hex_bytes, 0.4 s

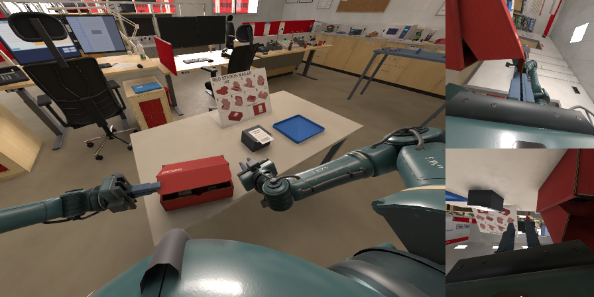R 86 418 368, -22 44 87, -88 29 -38, 22. L -192 378 240, 97 0 24, 1 -100 -1, 2. Base. Head -16 43. Camera 549, 0 68 73, 100 0 0

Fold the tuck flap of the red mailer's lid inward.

7567898DF76691D5E9CD381079A8037F380DA6FFFF800800800800800
